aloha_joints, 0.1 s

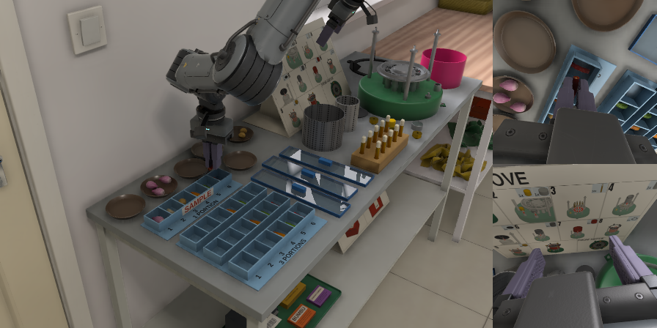R joints 6 64 -40 133 -53 -64 110, 349 -277 255, 48 -7 -87, 8 -99 12, 94. L joints 12 38 -38 87 -67 -49 24, 356 272 67, 0 0 -100, -97 -24 0, 9. Torso joints 627. Base. Camera -356 1075 739, 51 -67 -53, -80 -60 0
[0.212, 0.663, -0.671, 1.514, -1.176, -0.857, 0.422, 0.10, 0.097, 1.112, -0.697, 2.328, -0.926, -1.113, 1.915, 1.00, 0.627, 0.000, 0.000, 0.000]

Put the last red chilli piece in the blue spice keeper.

[0.211, 0.715, -0.747, 1.574, -1.145, -0.830, 0.203, 0.10, 0.097, 1.112, -0.697, 2.328, -0.927, -1.113, 1.916, 1.00, 0.627, 0.000, 0.000, 0.000]
